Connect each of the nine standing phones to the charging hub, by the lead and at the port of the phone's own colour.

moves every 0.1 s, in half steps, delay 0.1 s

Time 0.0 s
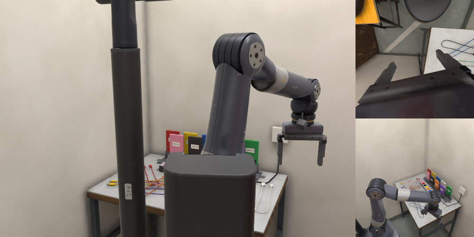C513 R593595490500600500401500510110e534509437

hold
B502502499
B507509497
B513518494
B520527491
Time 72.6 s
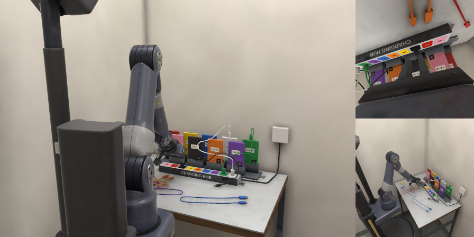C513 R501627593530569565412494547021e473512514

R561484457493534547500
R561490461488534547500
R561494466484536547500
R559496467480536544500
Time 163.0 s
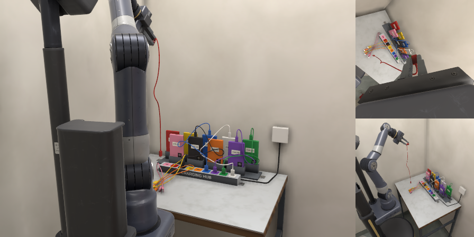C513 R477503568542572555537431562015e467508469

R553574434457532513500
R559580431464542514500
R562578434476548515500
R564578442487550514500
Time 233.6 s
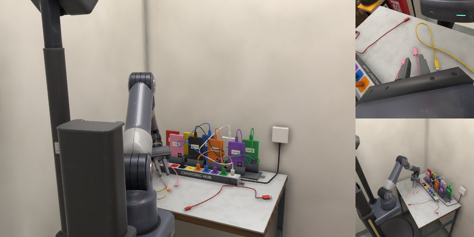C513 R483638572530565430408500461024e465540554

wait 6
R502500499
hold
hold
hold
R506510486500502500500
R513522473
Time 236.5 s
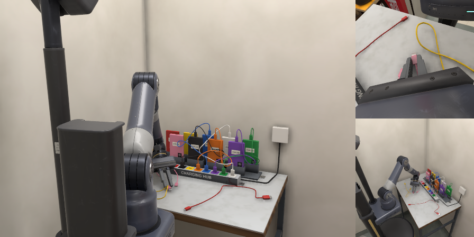C513 R488643561528567431407502463015e469537551

R514410488518504495500
R518402486519506493500
R519402485517506489500
R519402485519504488500
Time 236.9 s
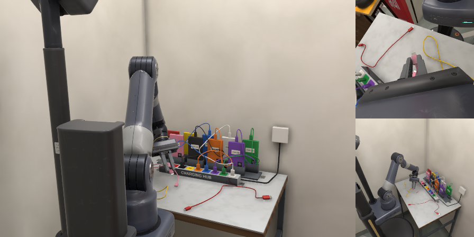C513 R491623559530574440406512468015e469522533

R518402486520504487500
R516402487519506485500
R516402487519506485500
R514400488521506484500
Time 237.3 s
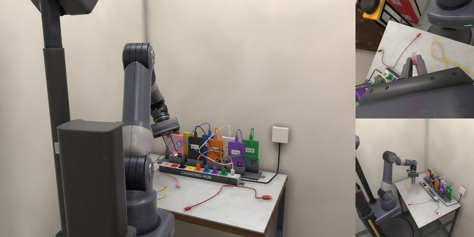C513 R495601556536580451407526474015e467512513

R513398491523508484500
R513400491525508483500
R511402492526508484500
R510400493527508486500
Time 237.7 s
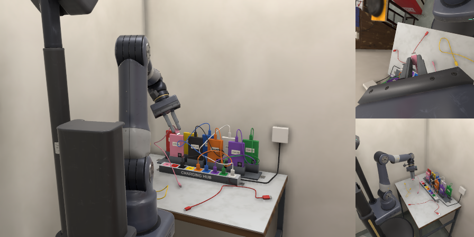C513 R498579554543583464410541486015e465507495

R511398494527508486500
R511398494527510486500
R509400495528510488500
R504400495530510489500
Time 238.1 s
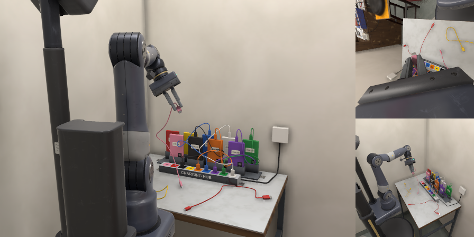C513 R499557553549585479414551502015e464506482

R504400498531508491500
R504406498528506492500
R502416499526506493500
R502434499521504496500
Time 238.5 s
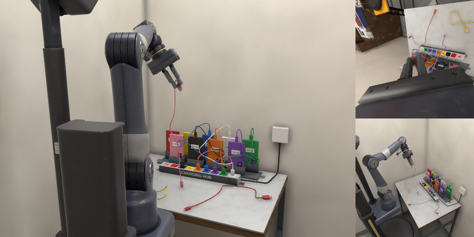C513 R500536552553584495417553519015e464507474

R502458499512502498500
R503480501506502499500
hold
hold
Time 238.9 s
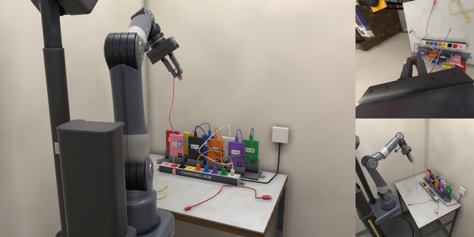C513 R500530552554584499418553523015e464507473

hold
hold
R500502500
R501502502
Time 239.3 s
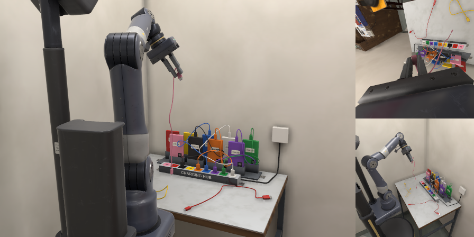C513 R500531552554584499418553523015e464507473

hold
hold
hold
hold
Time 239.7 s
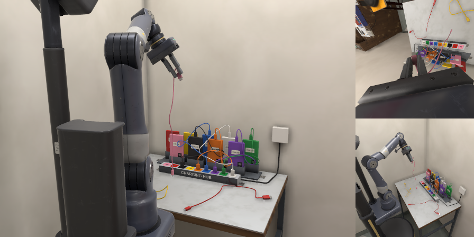C513 R500531553554584499418553523015e464507473

hold
hold
hold
hold
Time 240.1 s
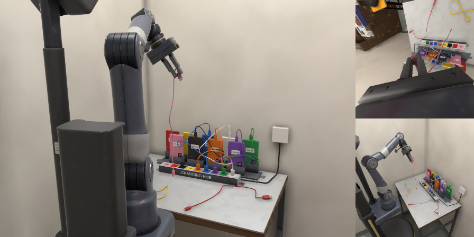C513 R500531553554584499418553523015e464507473

hold
hold
hold
hold
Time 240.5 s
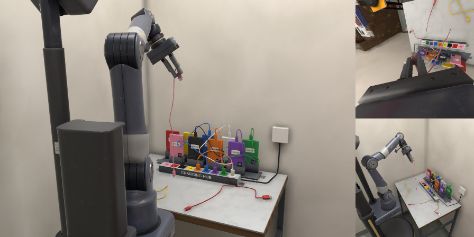C513 R500531553554584499418553523015e464507473

hold
hold
hold
R516508483497506499500
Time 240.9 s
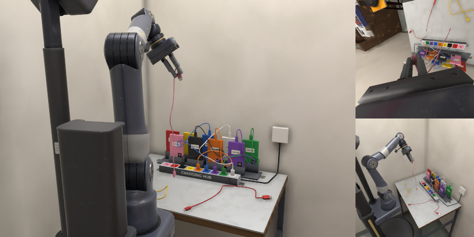C513 R500531553554584499418553523015e464507473

R528522472496512497500
R524548490498510492500
R512574519500504487500
R497584547508496480500
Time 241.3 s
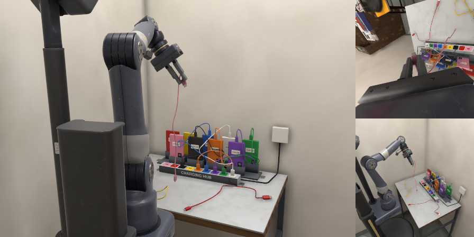C513 R504541551559581494423558527015e463507472

R486582564517490477500
R477576568527486479500
R474576572533484481500
R474578572538484487500
